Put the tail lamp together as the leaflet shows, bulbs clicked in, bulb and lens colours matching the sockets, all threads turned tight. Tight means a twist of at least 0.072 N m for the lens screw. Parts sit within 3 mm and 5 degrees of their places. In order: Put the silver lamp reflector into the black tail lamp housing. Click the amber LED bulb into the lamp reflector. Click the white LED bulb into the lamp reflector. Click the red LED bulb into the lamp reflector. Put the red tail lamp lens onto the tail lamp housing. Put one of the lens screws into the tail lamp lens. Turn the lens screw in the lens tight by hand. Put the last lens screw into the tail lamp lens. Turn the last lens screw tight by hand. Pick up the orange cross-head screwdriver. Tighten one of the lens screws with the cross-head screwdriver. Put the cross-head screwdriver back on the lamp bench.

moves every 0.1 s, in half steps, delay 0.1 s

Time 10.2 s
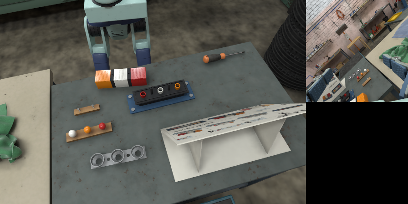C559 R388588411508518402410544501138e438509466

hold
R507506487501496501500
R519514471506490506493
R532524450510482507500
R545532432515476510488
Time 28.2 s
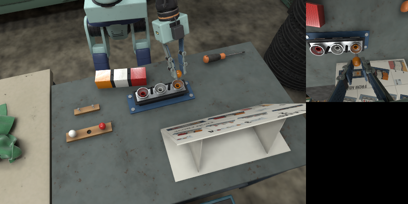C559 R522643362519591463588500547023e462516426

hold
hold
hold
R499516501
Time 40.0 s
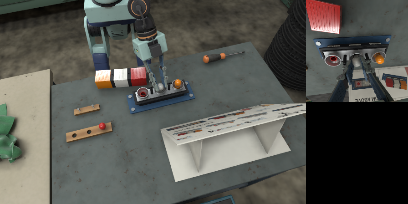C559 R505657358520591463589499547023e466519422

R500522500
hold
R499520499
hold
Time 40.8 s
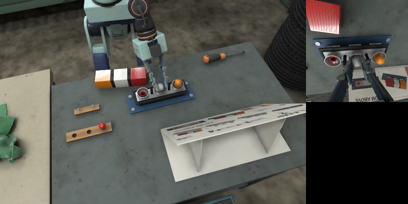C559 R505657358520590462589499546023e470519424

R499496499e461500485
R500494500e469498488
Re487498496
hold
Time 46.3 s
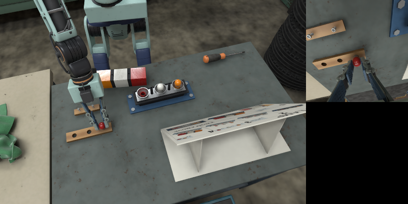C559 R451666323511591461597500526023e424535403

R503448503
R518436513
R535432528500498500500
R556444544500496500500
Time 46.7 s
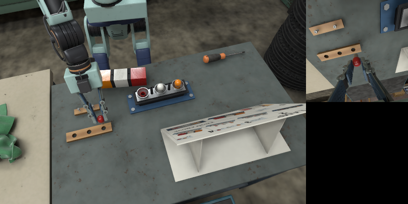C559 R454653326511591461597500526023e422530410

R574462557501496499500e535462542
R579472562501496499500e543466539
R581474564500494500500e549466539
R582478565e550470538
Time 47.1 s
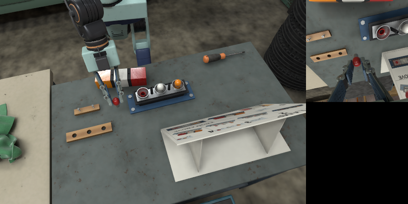C559 R469645338512591461596500529023e430521420

R581484564503496500500e547476535
R568492554503496500500e539484526
R554502542501496499500
R533516526
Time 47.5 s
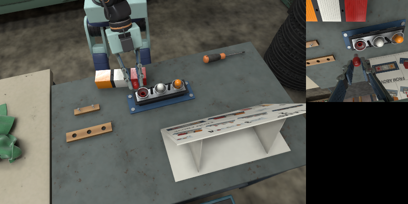C559 R485642351513591461595500532023e441515428

R515526513
R506520503
hold
hold
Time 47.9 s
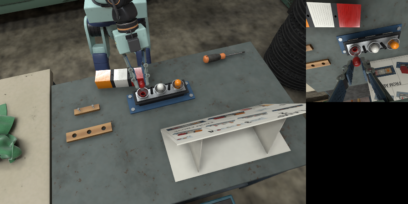C559 R489646354514591462595499533023e446515427

hold
R500514500
R499528501
R499532501499500501500
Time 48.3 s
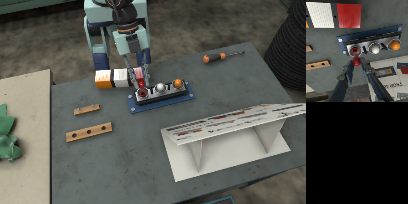C559 R489648354514591462595499533023e446516426

R500528500
R500522500
R500518500
R500516500
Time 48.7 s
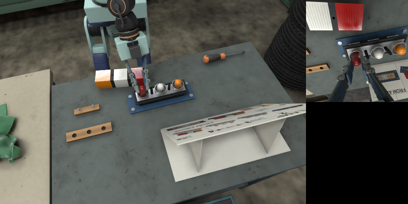C559 R488654354514591462594500533023e452517423

R500516500
R500516500
R500514500
R499518501
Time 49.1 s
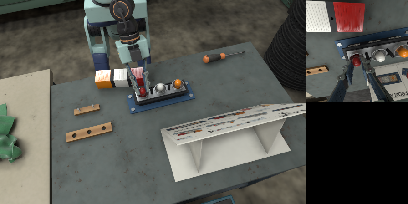C559 R489657354514591461594500533023e457518421

R500522500501500501500e545508498
Re538508497
hold
hold
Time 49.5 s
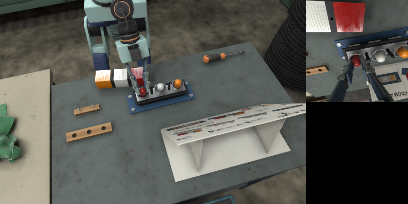C559 R489657354514591460594500533023e464518423

hold
R499516501e474508478
R499508501e443506475
R500500500
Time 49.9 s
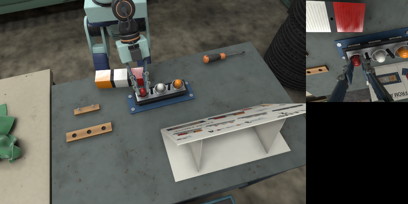C559 R489657354514591460594500533023e462518422

R500496500
R499494501
hold
hold
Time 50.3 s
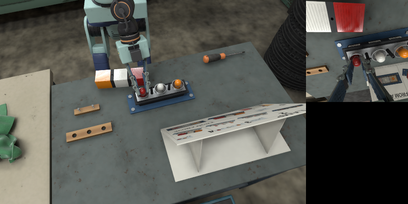C559 R489657354513591462594500533023e455518420

R499496501
R499498501500500500510
R499498501500500500508
hold
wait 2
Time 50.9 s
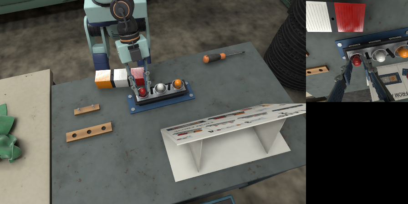C559 R488657354513591462594500533032e455518420

hold
R500482500
R497464503500498500506
R488460511504486501500
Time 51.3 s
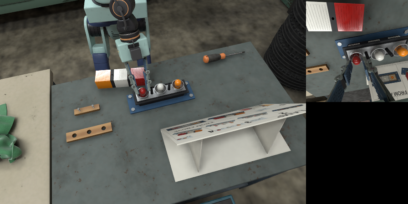C559 R489654354513591462594500533032e453518421

R483464519507474504517e429494524
R474476525510462507500e430500520
R474490533514450509500e421510504
R470496535515442510512
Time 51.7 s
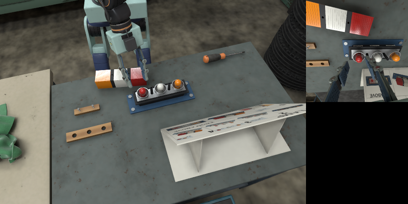C559 R484647359516594470585502553051e439516427

R462500539518434513500
R455504549517428517519
R452508549514426520500
R454510547509426521516e459522492
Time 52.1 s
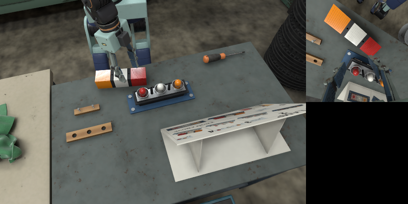C559 R475647368515598490548502588074e421521426

R458514543507432521500e472518491
R465516536507444519507
R475518524505460514500
R484524515503476509500
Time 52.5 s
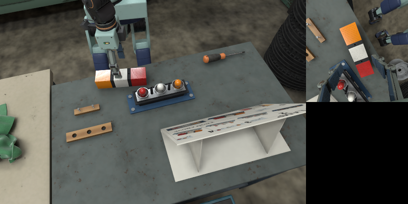C559 R467650377503600499502501600088e414525424

R491528508501490504500
R496526504
R499516501
hold
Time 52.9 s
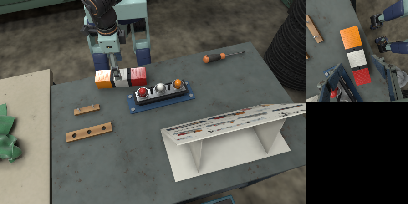C559 R465656378501600500494500600088e414527421

hold
R500516500
R500532500499500501496
R501536499
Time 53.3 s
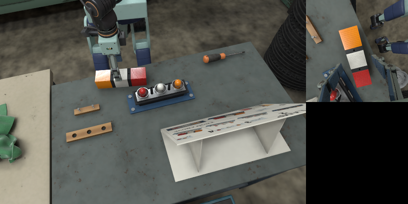C559 R465658378500600500495500600088e414527419

R500530500500500500490
R500526500
R500524500500500500495
R500524500
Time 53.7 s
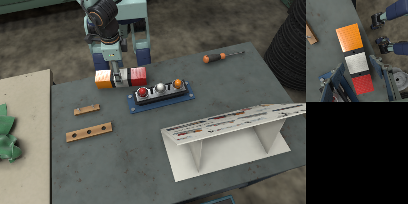C559 R465665378500600500495500600077e416530414

R500522500
R500512500
hold
hold
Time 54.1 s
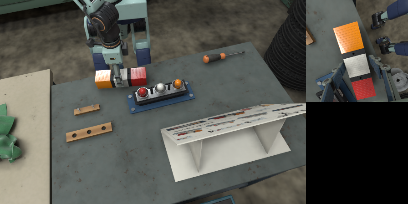C559 R465669378500600500495500600074e416533410

R500500500499500499460
R500500500500500500460
R500500500500500500460
R501500499500500500460
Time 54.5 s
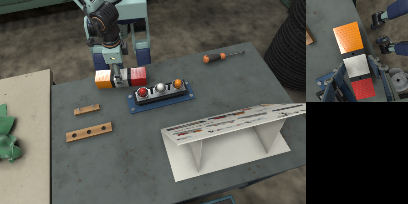C559 R465669378500600500495500600063e416532410

R500500500500500500460
R500500500500500500490
R500500500500500500490
R500500500500500500490
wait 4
R500480500
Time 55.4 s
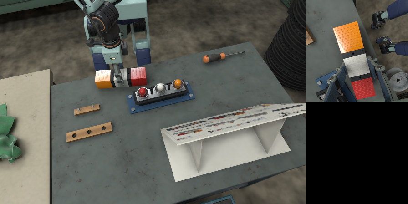C559 R465669378501600500495500600057e416532410

R500456500
R500430500e489470552
R501416499500502500500e487468562
R506416497500508500500
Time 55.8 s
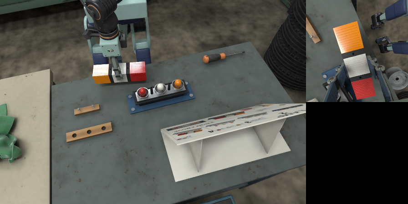C559 R465657378500600499495501600057e415528417

R514428495500518500500
R519452493503546500500
R519476493503572500500
R523490492500582500500
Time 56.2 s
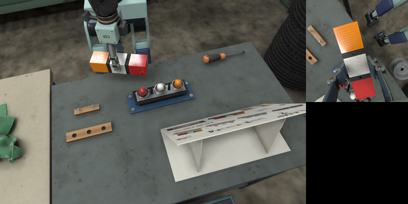C559 R468644377500600500521500598057e419521428

R524492491499582499500e545484504
R526492492499582499500e540488501
R526494492500582500500e540492498
R527496491500582500500e538494497
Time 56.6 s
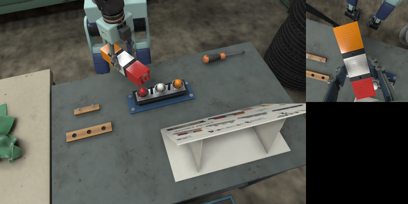C559 R473642376500600500575500566057e429517429

R527496491500582500500e535494496
R526496489499584499500e534496495
R527498491499584499500e531498495
R529498489500586500500e530500494
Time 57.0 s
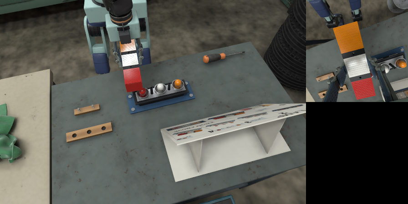C559 R479642374500600500600500508057e437516428

R527498491500584500500e528500492
R527498491500584500500e527500493
R527498491499584499500e527500493
R527500491499582499500e524502493
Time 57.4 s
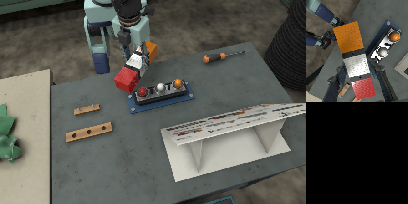C559 R485641371500600500584500446057e443516426

R527498491499580499500
R521498493500570500500
R517498495500558500500
R514500495500544500500
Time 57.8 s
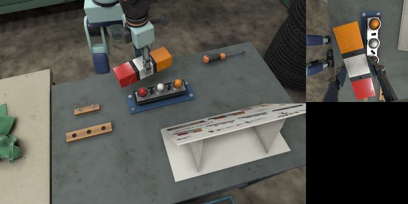C559 R491641370501600500542500409057e449516425

R510500496500528500500
R504500499500514500500
hold
hold
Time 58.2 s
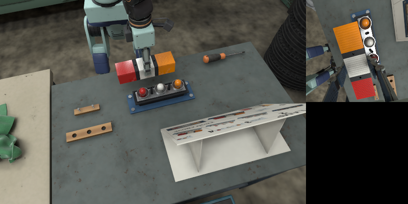C559 R492641369501600500524500403057e451517424

R516500488
R532502472
R540504464
R540504461
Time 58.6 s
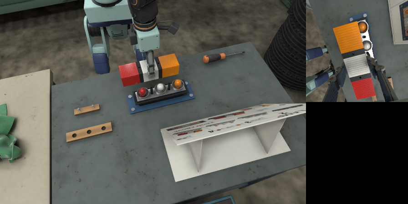C559 R497642365500600500524500403057e452518421

R539506463
R537512467
R524522479e509522469
R510530490e505518476
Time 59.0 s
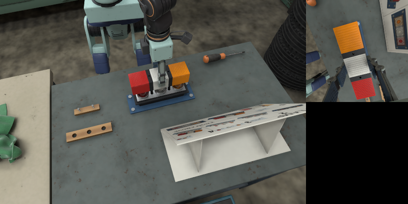C559 R505644358500600500524500403057e456524412

R501532496e503512483
R500530500e505510485
R499524501e504508490
R499520501e503508492
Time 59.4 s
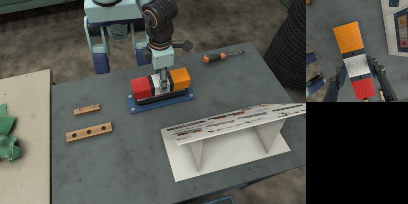C559 R506651357501600500524500403057e457527407

R501512501e503506494
Re501502499
R500498500
hold
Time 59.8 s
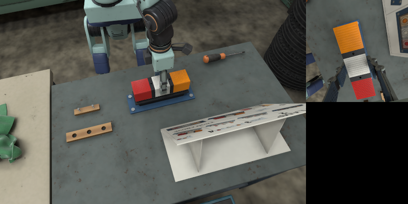C559 R506653357501600500524500403057e458528406

R500500500
R503504497503500503500
R504510496507502504500
R504512496507502504500
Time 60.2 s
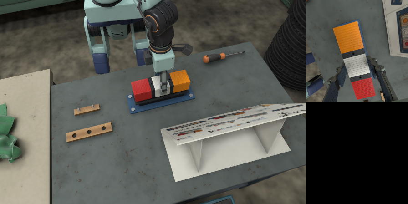C559 R506654357500600501524502403057e458529405

R503512497504500504500
R501506499
R500504500
R497500500
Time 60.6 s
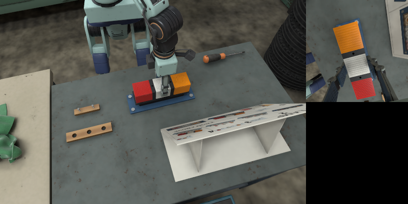C559 R507656356497600504524505403057e460532402

R494500500
R496502501500500497500
R497502503
R496502504
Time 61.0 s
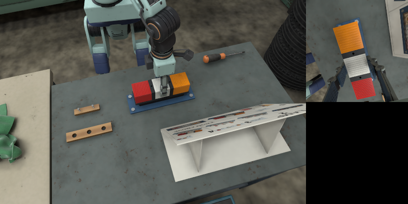C559 R506656356499600505524505403057e459532402

hold
R499502504496500499500
R497502506493500498500
R499502504494500500500
